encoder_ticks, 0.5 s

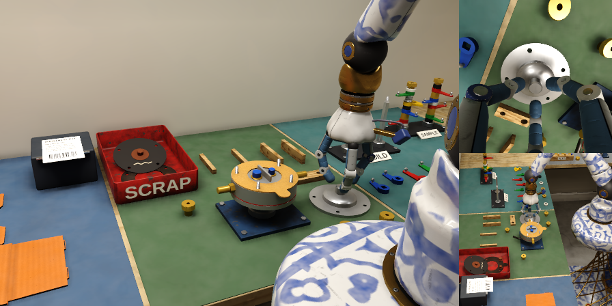R joints 52 35 23 120 -26 30 -89, 393 -210 50, 0 0 -100, 18 98 0, 33, tips 0 -24 147, 21 12 147, -21 12 146. Torso joints 572. Base. Camera -65 379 429, 75 -52 -42, -56 -83 3
2634,2449,2306,3410,1752,2389,1034,33,0,-24,147,21,12,147,-21,12,146,572,0,0,2048

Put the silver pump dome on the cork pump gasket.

2619,2471,2288,3410,1736,2365,1050,26,0,-19,147,17,10,147,-16,10,146,572,0,0,2048
